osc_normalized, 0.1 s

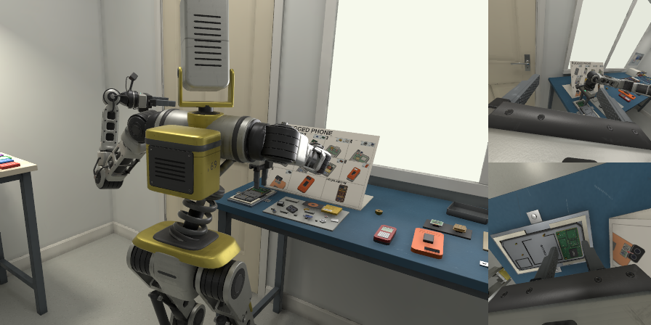R 469 0 42, 0 0 -100, 99 -15 0, 46. L 318 342 361, 77 -64 -7, -64 -77 -1, 110. Base. Camera -806 -523 500, 87 41 -26, 44 -90 4

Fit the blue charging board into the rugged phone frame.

[-0.029, -0.046, 0.060, 0.036, -0.055, -0.060, 0.16, 0.000, 0.000, 0.000, 0.000, 0.000, 0.000, -1.00, 0.000, 0.000, 0.000]
